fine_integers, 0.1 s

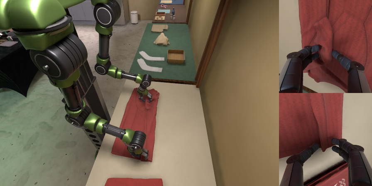R 322 -252 835, 35 0 -94, 94 -1 35, 33, tips 0 -26 145, 12 24 147, -12 24 146. L 291 215 844, 31 0 -95, -95 0 -31, 33, tips 0 26 146, 12 -25 147, -12 -24 147. Base. Camera 399 -549 1748, -15 68 -72, 98 17 -5
32219,-25235,83466,20323,20193,3660,3260,0,-2560,14546,1152,2405,14672,-1151,2417,14640,29144,21518,84414,-20503,20594,-3254,3276,0,2559,14561,1151,-2452,14683,-1152,-2401,14658,0,0,0

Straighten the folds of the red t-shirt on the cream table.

31804,-25253,83517,20625,20478,3249,4004,0,-2923,14546,1152,2772,14664,-1151,2790,14635,28619,21564,84373,-20659,20752,-2975,3945,0,2904,14551,1151,-2772,14677,-1152,-2801,14651,11,-2,0
